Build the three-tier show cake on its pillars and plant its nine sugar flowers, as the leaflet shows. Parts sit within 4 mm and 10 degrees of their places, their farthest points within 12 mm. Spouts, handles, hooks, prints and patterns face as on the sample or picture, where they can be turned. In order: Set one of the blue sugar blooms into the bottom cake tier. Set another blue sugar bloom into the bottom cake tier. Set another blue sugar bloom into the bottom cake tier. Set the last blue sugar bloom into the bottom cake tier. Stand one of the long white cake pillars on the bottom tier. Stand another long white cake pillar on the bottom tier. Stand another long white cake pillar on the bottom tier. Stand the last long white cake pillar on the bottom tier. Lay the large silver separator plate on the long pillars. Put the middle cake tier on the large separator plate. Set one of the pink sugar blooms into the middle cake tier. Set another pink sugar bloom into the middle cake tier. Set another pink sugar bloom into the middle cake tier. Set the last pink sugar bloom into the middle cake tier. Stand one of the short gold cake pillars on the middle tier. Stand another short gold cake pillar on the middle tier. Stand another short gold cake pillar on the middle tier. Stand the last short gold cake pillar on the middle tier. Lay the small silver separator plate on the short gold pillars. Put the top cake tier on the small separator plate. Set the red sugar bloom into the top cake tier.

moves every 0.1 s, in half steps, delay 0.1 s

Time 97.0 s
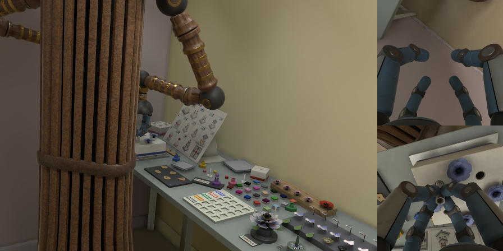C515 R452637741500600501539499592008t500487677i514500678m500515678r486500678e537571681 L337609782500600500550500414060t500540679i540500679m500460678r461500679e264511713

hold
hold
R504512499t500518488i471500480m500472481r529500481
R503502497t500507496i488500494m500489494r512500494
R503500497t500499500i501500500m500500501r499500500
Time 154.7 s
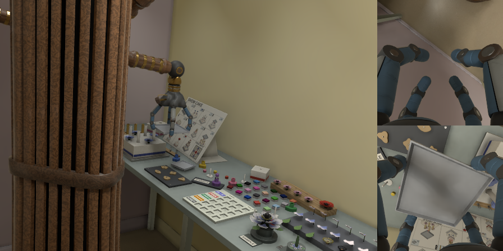C515 R491619717500600499488501599146t500415679i582499679m500581680r416498680e408523661 L333589732500600500550500414060t500540679i540500679m500460679r461500679e260491662

R430490575502492499500e485472513
R430490575501494502500e491476518
R430490577501494502500e496478520
R432490576503494501500e498478521
R433490574503494501500e499476523
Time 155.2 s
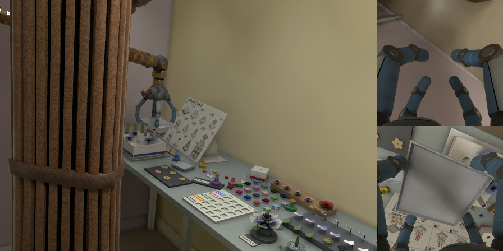C515 R470617739500600499482501598146t500415679i582499679m500581680r416498680e404515665 L333589732500600500550500414060t500540679i540500679m500460679r461500679e260491662

R438492568e504480526
R453492551502498499500e505486522
R470492531
R487496513503498501500
R498496501
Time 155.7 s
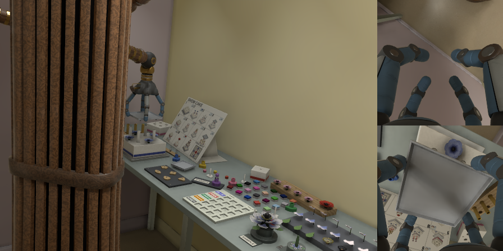C515 R455615755501600499478501598146t500415679i582499679m500581680r416498680e405511670 L333589732500600500550500414060t500540679i540500679m500460678r461500679e260491662

hold
hold
hold
L501498497
hold
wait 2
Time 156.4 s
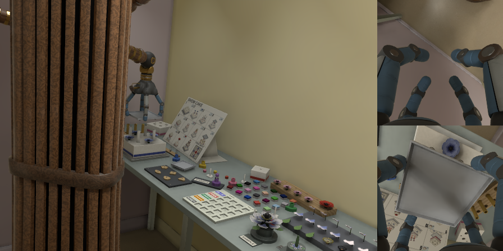C515 R455615756500600500478500598146t500415679i582499679m500581680r416498680e405511670 L333589732500600500550500414060t500540679i540500679m500460679r461500679e260491662

R503506497
R503518497
R501534497
R502544499
R501538497500500500500
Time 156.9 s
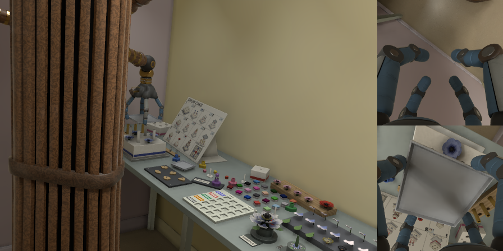C515 R455621756500600500478500598146t500415679i582499679m500581680r416498680e406513671 L333589732500600500550500414060t500540679i540500679m500460678r461500679e260491662

R501524497
R501510497
hold
hold
Ri482498500r518500500
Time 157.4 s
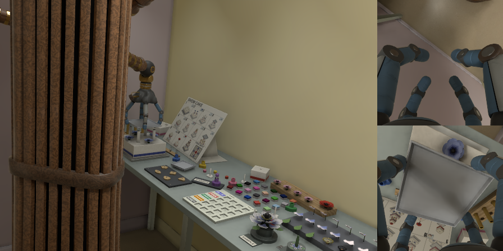C515 R455626756500600500478500598146t500415679i582499679m500581680r416498680e409516671 L333589732500600500550500414060t500540679i540500679m500460679r461500679e260491662

hold
R501502497
R500510500e507498510
R500514500500498500500
R500514500
R501514497
